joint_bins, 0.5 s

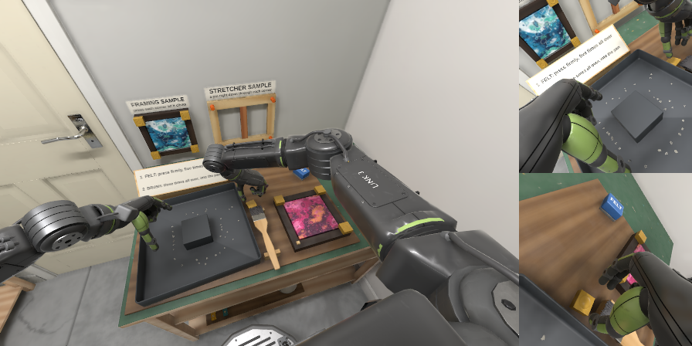R joints 82 15 -103 69 71 -103 136, 524 -158 876, -15 3 -99, 12 -99 -5, 43, tips 15 18 125, 24 76 125, 7 77 125, -10 40 66, -21 39 60. L joints 68 57 -78 121 59 -54 55, 446 120 960, -10 -28 -95, -94 33 0, 71, tips 16 12 123, 15 -106 124, 6 -44 74, -10 -40 67, -21 -39 60. Torso joints 458. Base. Camera 100 -28 1430, 66 -25 -71, -35 -94 0

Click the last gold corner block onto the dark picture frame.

120 123 120 117 127 140 128 114 128 125 128 128 128 128 128 128 128 128 128 128 128 128 128 128 128 128 128 128 128 128 189 128 128 128 128 128 128 128 128 128 128 128 128 128 128 128 128 128 128 128
